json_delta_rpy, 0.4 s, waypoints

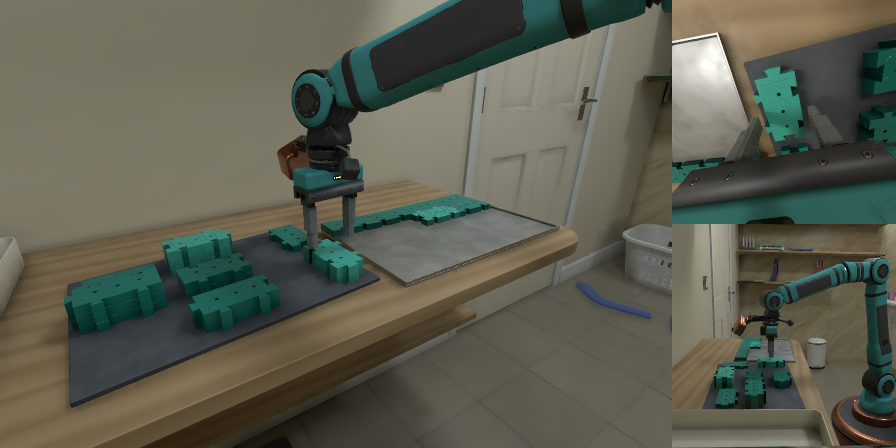R 663 192 72, 0 0 -100, -2 100 0, 65. Camera 177 508 316, 77 -52 -36, -57 -82 -2

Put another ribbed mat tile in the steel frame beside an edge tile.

{"arm": {"position": {"x": 1.6, "y": -2.4, "z": -31.0}}}
